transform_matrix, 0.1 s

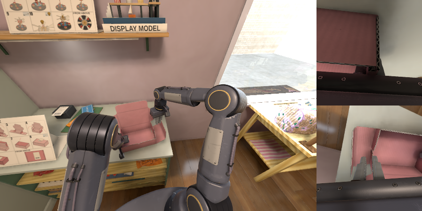R 500 -169 170, -1 9 -100, -21 97 9, 12. L 528 94 26, 55 -1 -84, 1 100 -1, 10. Base. Head -18 40. Camera 52 -27 708, 73 -23 -64, -30 -95 0
right matrix: -0.978 -0.208 -0.008 0.500 -0.208 0.974 0.092 -0.169 -0.012 0.092 -0.996 0.170; gripper: 0.012
left matrix: -0.838 0.007 0.545 0.528 0.003 1.000 -0.010 0.094 -0.545 -0.007 -0.838 0.026; gripper: 0.010
base: 0.000 0.000 0.000
head: -0.308 0.699

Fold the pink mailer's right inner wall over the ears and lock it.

right matrix: -1.000 -0.009 0.000 0.500 -0.009 0.991 0.134 -0.204 -0.001 0.134 -0.991 0.167
left matrix: -0.822 0.002 0.569 0.529 0.000 1.000 -0.004 0.096 -0.569 -0.003 -0.822 0.017; gripper: 0.009
